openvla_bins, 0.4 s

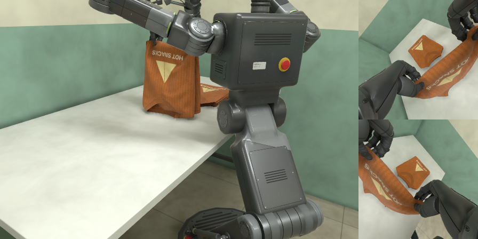R 48 -318 1194, -8 97 24, 31 -21 93, 3, tips 13 39 123, 22 57 126, 4 58 125, -13 53 122, -28 53 109. L -112 -359 1284, -12 96 27, -64 13 -76, 3, tips 20 -41 123, 21 -60 125, 4 -57 125, -13 -53 122, -28 -55 109. Base. Camera 481, 3 -93 -37

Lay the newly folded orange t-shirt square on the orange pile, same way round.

135 139 146 128 128 128 0 128 128 128 128 128 128 128 128 128 128 128 128 128 128 128 135 138 146 128 128 128 0 128 128 128 128 128 128 128 128 128 128 128 128 128 128 128 128 128 128
